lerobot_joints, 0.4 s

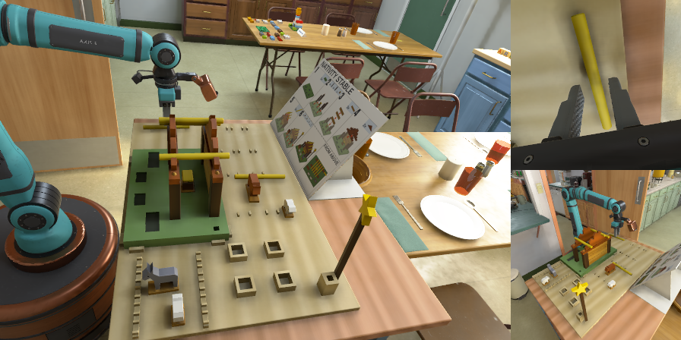R joints -20 -14 113 0 82 2, 480 153 968, 0 0 -100, -31 95 0, 30. Base. Camera 735 -804 1530, 5 80 -60, 99 4 14
{"j1.pos": -20.0, "j2.pos": -14.4, "j3.pos": 112.7, "j4.pos": 0.1, "j5.pos": 81.6, "j6.pos": 2.2, "grip.pos": 27, "forward.pos": 0.0, "left.pos": 0.0, "turn_left.pos": 0.0}

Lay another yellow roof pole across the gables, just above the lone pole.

{"j1.pos": -19.9, "j2.pos": -14.3, "j3.pos": 114.9, "j4.pos": 0.1, "j5.pos": 79.3, "j6.pos": 2.2, "grip.pos": 27, "forward.pos": 0.0, "left.pos": 0.1, "turn_left.pos": 0.0}
